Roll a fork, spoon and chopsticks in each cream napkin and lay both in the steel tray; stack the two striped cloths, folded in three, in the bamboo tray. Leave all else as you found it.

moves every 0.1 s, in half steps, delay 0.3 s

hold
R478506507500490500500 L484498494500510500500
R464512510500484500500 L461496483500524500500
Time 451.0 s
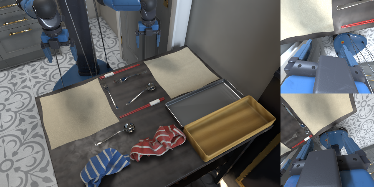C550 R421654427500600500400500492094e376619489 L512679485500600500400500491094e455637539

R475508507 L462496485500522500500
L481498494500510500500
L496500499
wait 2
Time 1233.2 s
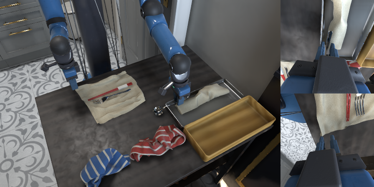C550 R424690422500600500545500411021e398651495 L545693401511599505539500408019e515624474

hold
L500502500500500500492
hold
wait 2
L500502500501500498495
hold
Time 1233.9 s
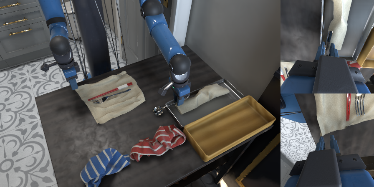C550 R424690423500600500545500411021e398651495 L545694401511599505539500408019e515624474

L500502500500500500500
L499502502500500500497
L499502502500500500497
L499502502500500500497
L500502500500500500497
hold
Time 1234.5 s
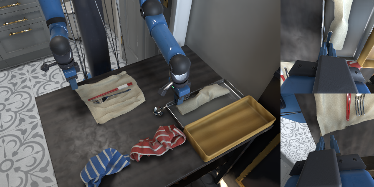C550 R424690422500600500545500411021e398651495 L545694401512599505539500408009e515624474

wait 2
L501492503
L501480503
L500472500
L498470499
L493472501499500502500
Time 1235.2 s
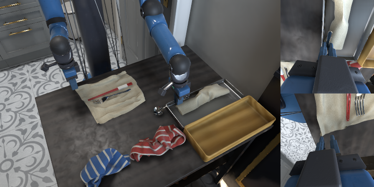C550 R424690422500600500545500411021e398651495 L545693401512599505538501408009e515624474

L484476505
L465482511497498505500
L449486516496496507500
L436490519495496509500
L426492520497498510500
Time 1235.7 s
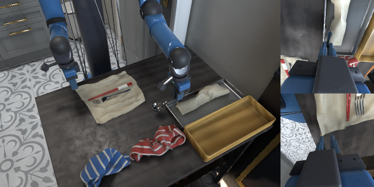C550 R424690422500600500545500411021e398651495 L543686401511599505538500408009e514626476

L425494522497498510500
L425496522494496511500
L425502522495496509500
L426506520498498508500
L426508520498498508500
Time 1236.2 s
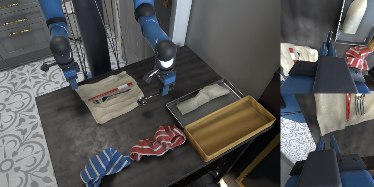C550 R424690422500600500545500411021e398651495 L525683407503600501541500409009e507634484

L426510520497498505500
L425512522497498505500
L425512522498498508500
L426510520498498508500
L426510520497498505500
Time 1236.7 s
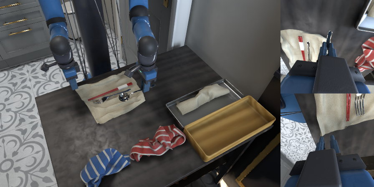C550 R424690422500600500545500411021e398651495 L507684412497600498543499410009e500640492

L432512519497498505500
L440514516497500505500
L455516513498500504500
L471518508
L484518505499500502500
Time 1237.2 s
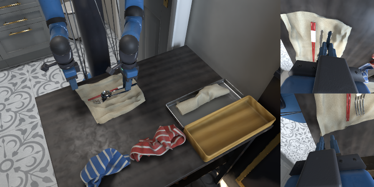C550 R424690422500600500545500411021e398651495 L485688418491599495545500411009e495643499

L490516502
L495512502
L497506501
hold
hold
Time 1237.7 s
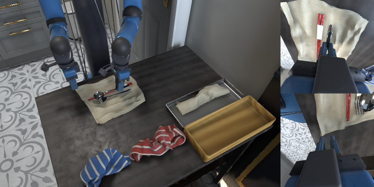C550 R424690422500600500545500411021e398651495 L477693420489599494545499411009e493645502

hold
L502504501
L502508501
L504510502
L504508502502500501500
L501508503
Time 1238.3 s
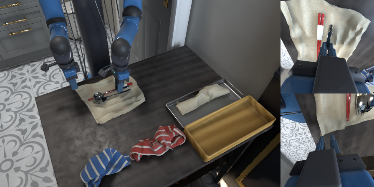C550 R424690422500600500545500411021e398651495 L477694420489599494545499411009e493645502

L502506501
L502504501
L502502501
hold
hold
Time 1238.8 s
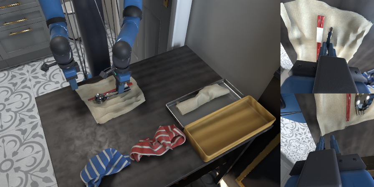C550 R424690422500600500545500411021e398651495 L478697420489599495545500411009e493645503

hold
L498500499
L498502499
L500504500
L499504502497498501500
hold
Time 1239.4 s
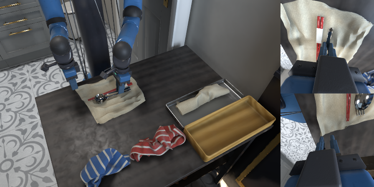C550 R424690422500600500545500411021e398651495 L478697420489599495545500411009e493645503

L500500500500500500500
hold
hold
L500498500500500500510
L499498502500500500507
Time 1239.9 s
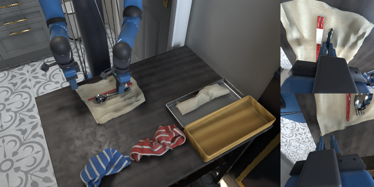C550 R424690423500600500545500411021e398651495 L478698421489599494546500411009e493645503

hold
L500500500
hold
hold
hold
hold
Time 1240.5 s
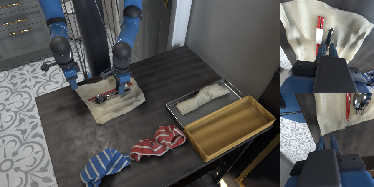C550 R424690423500600500545500411021e398651495 L478698421489599494546500411016e493645503

hold
hold
hold
hold
hold
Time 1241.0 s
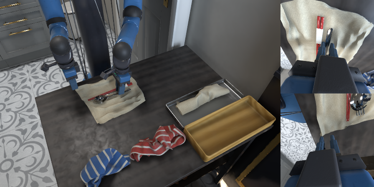C550 R424690422500600500545500411021e398651495 L478698420489599494546500411016e493645503

hold
L502486501
L503474504
R500500500501500498500 L503474508
L502478517501500498503
R501500503 L505482534503500495500
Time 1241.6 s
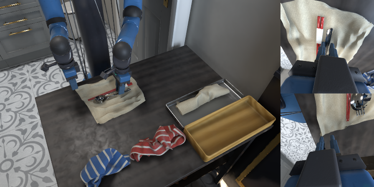C550 R424690422500600500545500411021e398651495 L478697421489599494546500411016e493645503

R503502504 L506488550504500493505
R503506506 L506492562505500491500
R506510510500500500503 L508496567506500492503
R507514513 L506500566506502492500
R506516514 L504502565505502491500
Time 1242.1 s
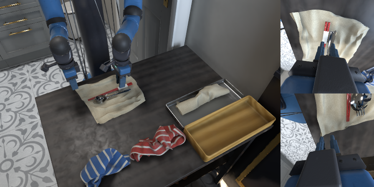C550 R424691423501600500545500411021e397651496 L479692426491600495546500411021e493647509

R507514513 L501508559
R506510510 L497514550502500496500
R503508506 L495518540
R503504504 L494518533
L495512522
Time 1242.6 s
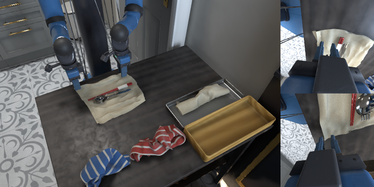C550 R426694426501600500545500411024e396650498 L480692445499600499545500411024e494650523

R500500500 L498506512
hold
hold
hold
R504504497 L500506500
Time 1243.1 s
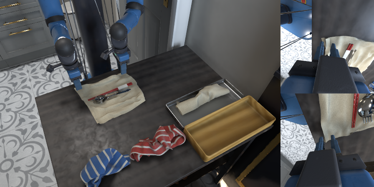C550 R427695427501600500545500411024e395650499 L479695453500600500545500411024e495651530

R507510495 L499510502
R507512495 L499512502
R507512495 L500512500
R507512495499498502500 L500512500502498501500
R505510494 L500510500
R505506496 L498506499
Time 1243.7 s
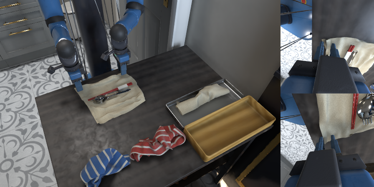C550 R428697426501600500545500411024e396650498 L479697454500600500545500411024e496651531

hold
L500500500
R500500500
hold
hold
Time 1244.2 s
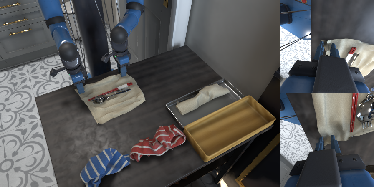C550 R429700425500600500546500411024e396650497 L479700453500600501546501411024e496651531

hold
R500502500 L500504500
R500504500 L499508502
R500504500 L499510502
R500504500 L500510500
R500504500 L500512500
R500504500500500500497 L500512500500500500497
L500510500
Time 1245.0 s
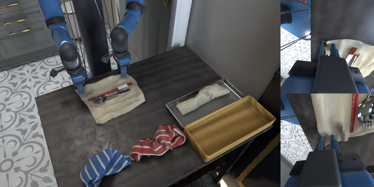C550 R429700425500600500546500411024e396650497 L479701453500600500546500411024e496651531

R500506500
hold
R500506500500500500497 L501510503502500501497
hold
L501510503503502499497
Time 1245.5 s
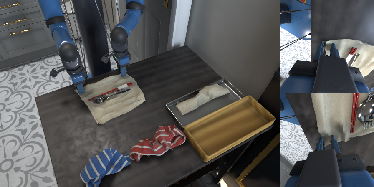C550 R429701425500600500546500411021e396650497 L479701453500600499546500411021e496651531

hold
L499510502502500501500
R501504498
hold
R499506497
